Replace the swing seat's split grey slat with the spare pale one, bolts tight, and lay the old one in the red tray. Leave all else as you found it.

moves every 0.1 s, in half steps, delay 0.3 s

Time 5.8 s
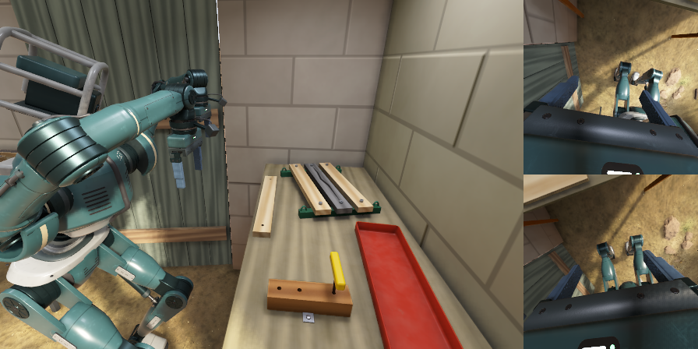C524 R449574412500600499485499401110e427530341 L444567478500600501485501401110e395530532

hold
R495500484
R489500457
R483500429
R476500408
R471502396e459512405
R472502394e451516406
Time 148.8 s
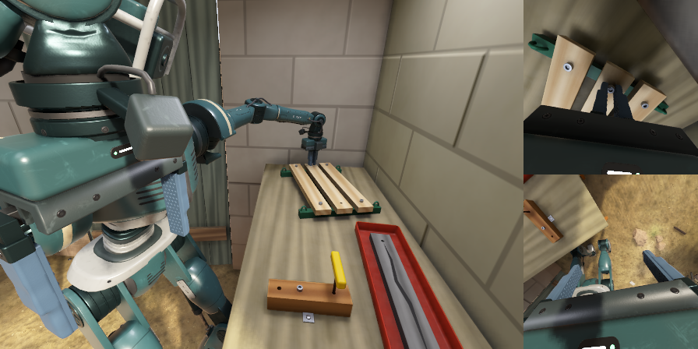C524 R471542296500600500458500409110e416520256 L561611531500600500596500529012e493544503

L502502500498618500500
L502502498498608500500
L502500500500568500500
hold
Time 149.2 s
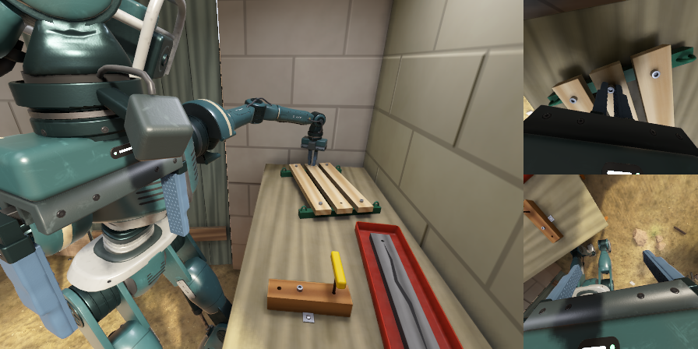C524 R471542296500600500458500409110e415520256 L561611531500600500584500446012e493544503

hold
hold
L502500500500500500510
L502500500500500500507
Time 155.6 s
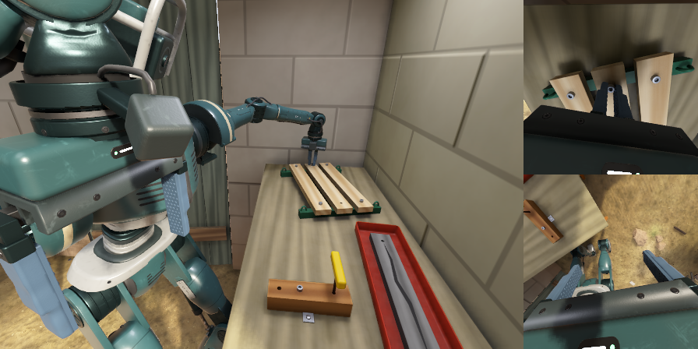C524 R471542296500600500458500409110e416521256 L561611531500600500595500468012e493543503

L500500500500512500500
hold
hold
L500500500500500500510
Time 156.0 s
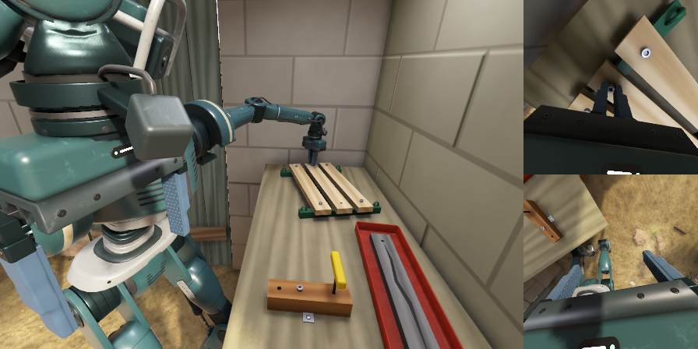C524 R471542296500600500458499409110e416521256 L561611531500600500556500417012e493543503

L500500500500500500507
hold
hold
L500500500500474500500
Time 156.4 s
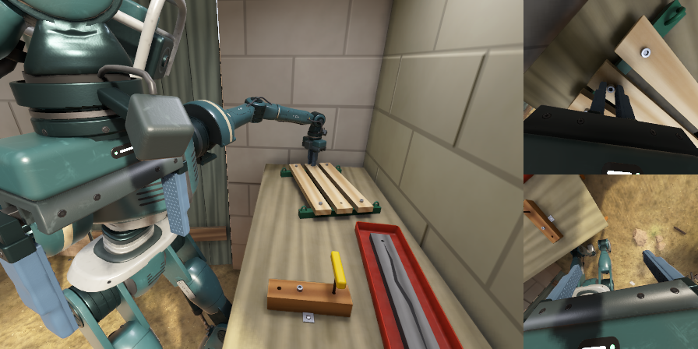C524 R471542296500600500458499409110e416521256 L561611531500600500557500418017e492543503

L500500500500428500500
L500500500502394498500
L500502500502384498500
L500500500502382498500
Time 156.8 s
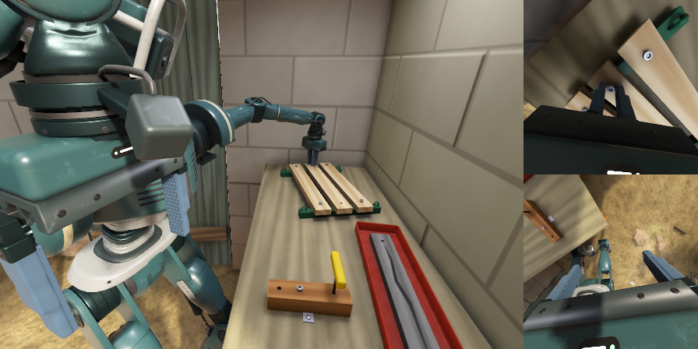C524 R471542296500600500458499409110e416521256 L561611531500600500568500427019e493543503

L500500500500382498500
L500500500500382498500
L500500500502382500500
L500500500502382500500
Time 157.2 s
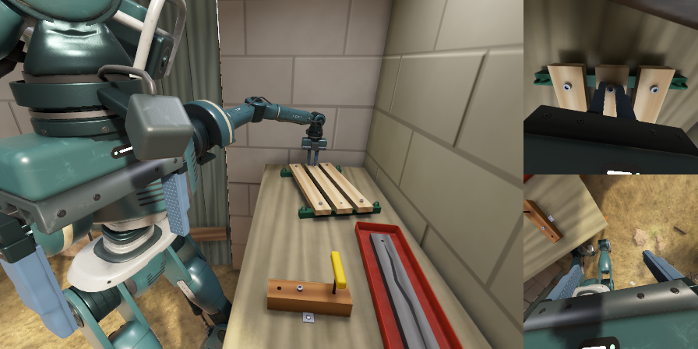C524 R471542296500600500458500409110e416521256 L561611530500600500600500493019e492543503

L500500500502382500500
L500500502502382498500
L500500500502382498500
L500500500502382498500
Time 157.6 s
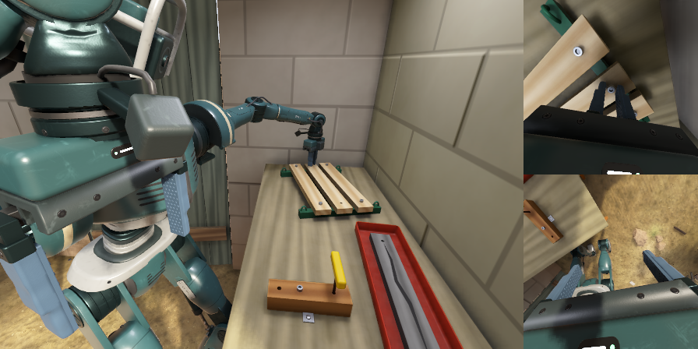C524 R471542296500600500458499409110e416521256 L561611530500600500561500579019e493542503

L500500500500382498500
L500500500500384498500
L500500500502382500500
L500500500502382500500
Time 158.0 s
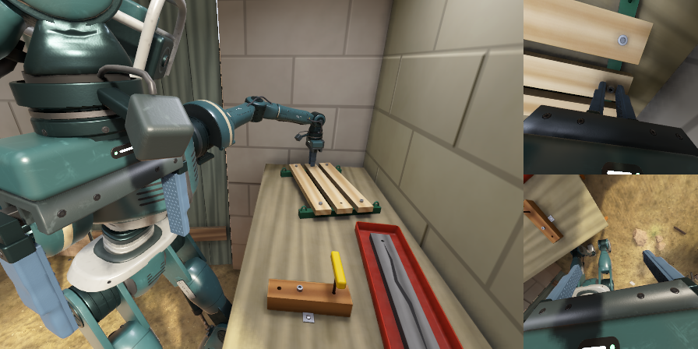C524 R471542296500600500458500409110e416521256 L561611531500600501479500598019e493542503

L500500500502382500500
L500500500502382498500
L500500500502384498500
L500500500500384500500
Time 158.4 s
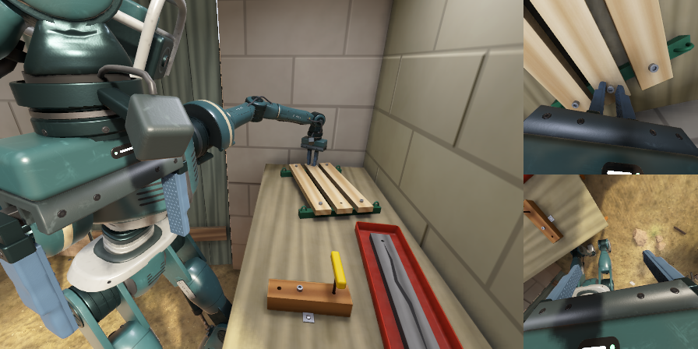C524 R471542296500600500458499409110e416521256 L561611531500600500417500556019e493542503

L500500500500382500500
L500502500502382500500
L500500500502382498500e496502504
L500500500502382498500
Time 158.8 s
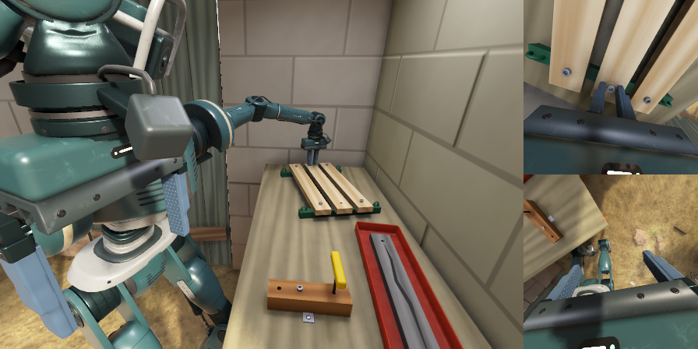C524 R471542296500600500458500409110e416521256 L561611531500600500408500462019e493542503

L500500500502382498500
L498500500500406500481
L500500500500454500500
L500500500
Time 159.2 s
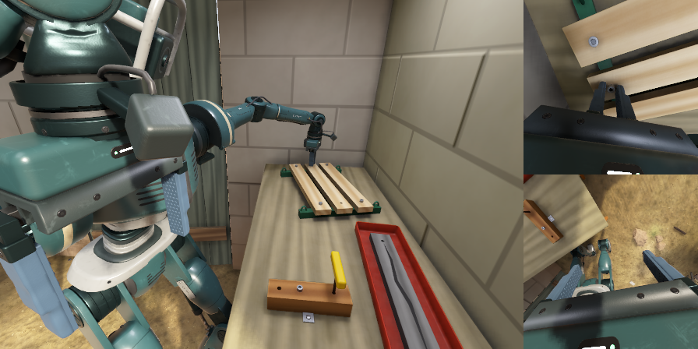C524 R471542296500600500458499409110e416521256 L561611531500600500470501405019e493542503

hold
L500500500500528500500
L500500500500574500500
L500500500498606502500
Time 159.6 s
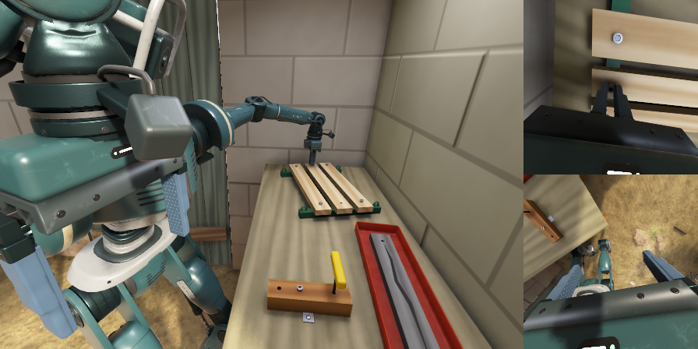C524 R471542296500600500458500409110e416521256 L561611531500600500501500400012e493542503

L500500500498614502500
L500500500498618502500
L500500500498618500500
L500500498498618500500
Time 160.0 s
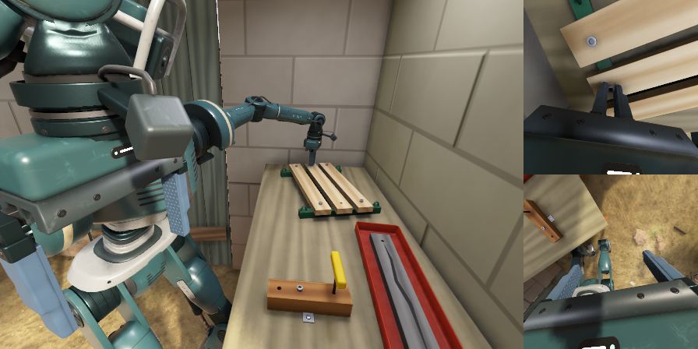C524 R471542296500600500458499409110e416521256 L561611531500600500447500415012e493542503

L500500498498618502500
L500500498498618502500
L500500498498616502500
L498500498498618500500
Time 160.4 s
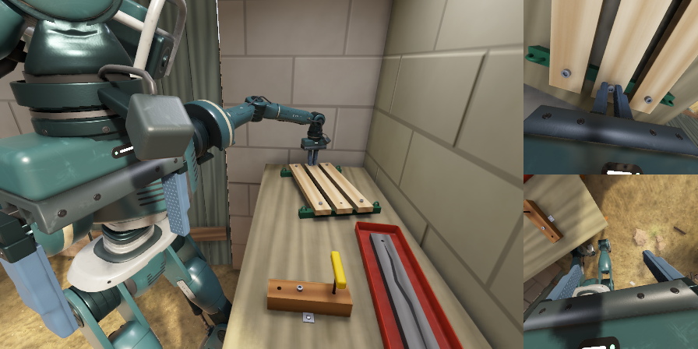C524 R471542296500600499458499409110e416521256 L561611531501600500401501486012e493542503

L498500498498618500500
L498500498498618502500
L498500500498618502500
L498500500498618502500
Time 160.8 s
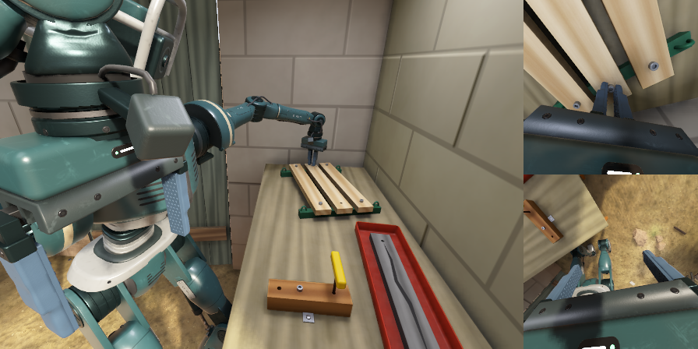C524 R471542296500600499458499409110e416521256 L561611531501600500426500567012e493542503

L498500500500618502500
L498500500500618502500
L498500500498616502500
L498500500498618502500
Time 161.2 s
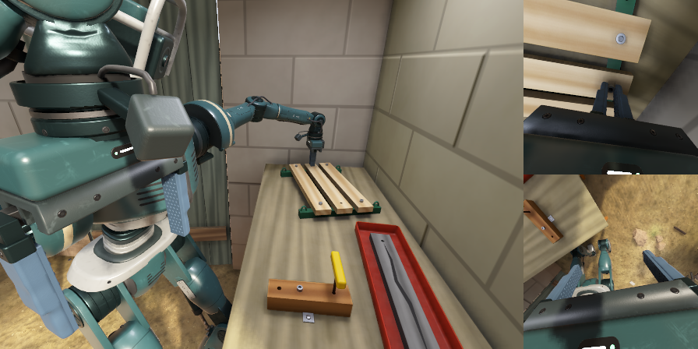C524 R471542296500600500458499409110e416521256 L561611530501600500505500600012e493542503

L498500500498618502500
L498500500498618502500
L500500500498618502500
L500500500500618502500e500508504
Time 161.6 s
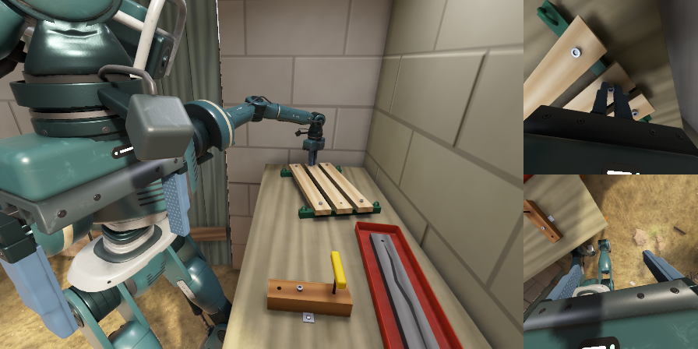C524 R471542296500600500458499409110e416521256 L561611530501600500580499561012e493542503

L500500500500618502500
L500500500498618502500
L500500502498618502500
L500500500498592500500
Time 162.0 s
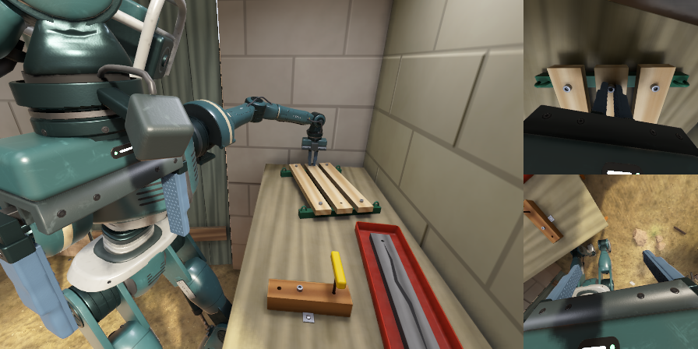C524 R471542296500600500458500409110e416521256 L561611530500600500598500478012e493542503

L500500500500544500500
L500500500500512500500
hold
hold
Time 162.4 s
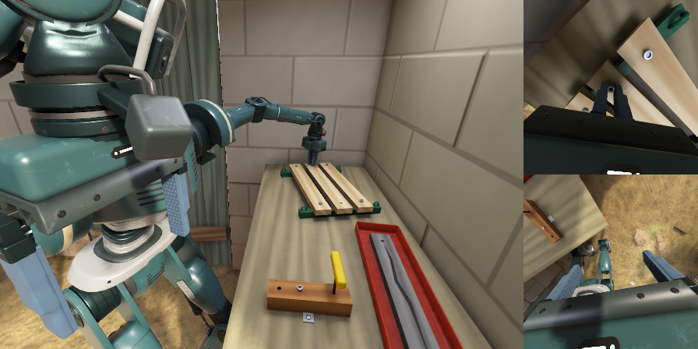C524 R471542296500600500458499409110e416521256 L561611530500600500558500419012e493543503

L500500500500500500510
L500500500500500500507
hold
hold
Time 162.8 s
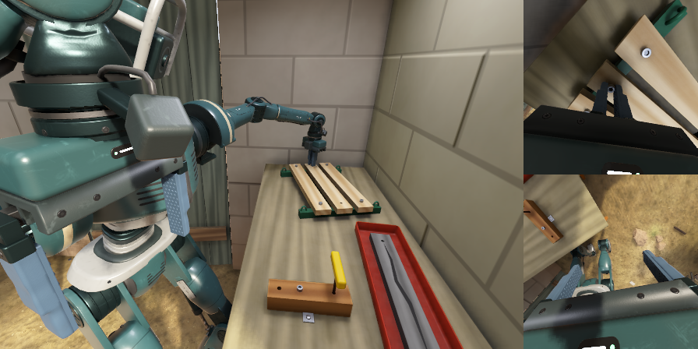C524 R471542296500600500458500409110e416521256 L561611530500600500557500418012e493543503

L500500500500474500500
L500500500502428498500
L500500500502394498500
L500498500500382500500
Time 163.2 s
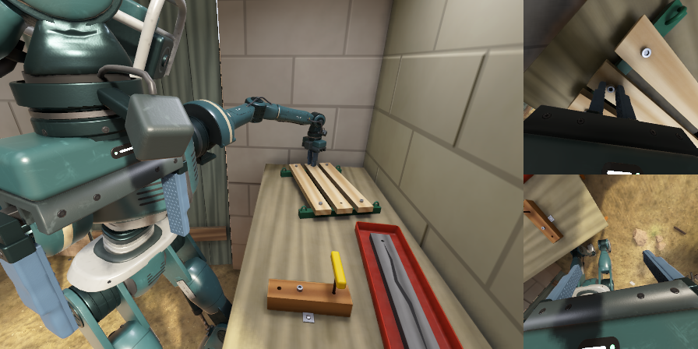C524 R471542296500600500458500409110e416521256 L561611530500600500559500419019e493543503

L500500500500382500500
L500502500502384498500
L500500500502382498500
L500498500502382498500
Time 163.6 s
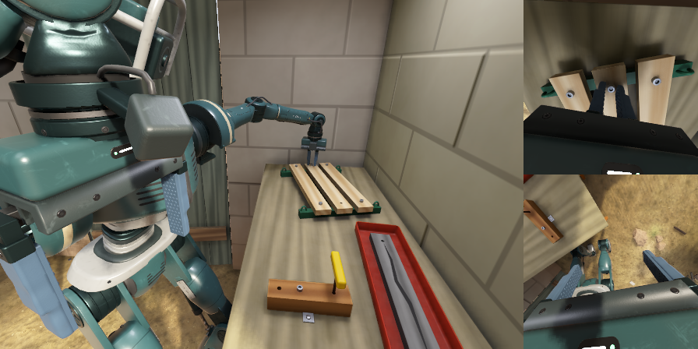C524 R471542296500600500458500409110e416521256 L561611530500600500598500482019e493543503

L500500500502382500500
L500500500500382500500
L500502500500382498500
L500500500502382498500
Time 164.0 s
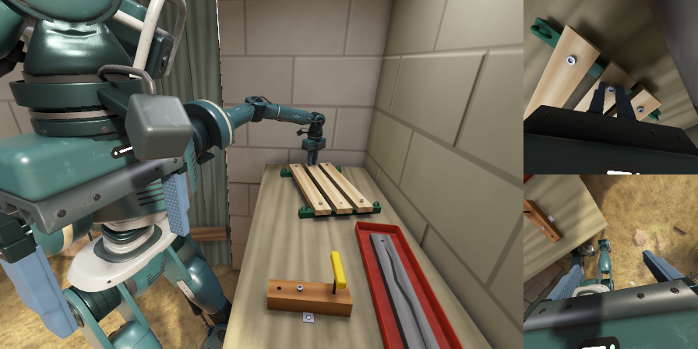C524 R471542296500600500458499409110e416521256 L561611530500600501577499564019e493542503

L500500500502382500500
L500500500502382500500
L500500500502384498500
L500500500502382498500
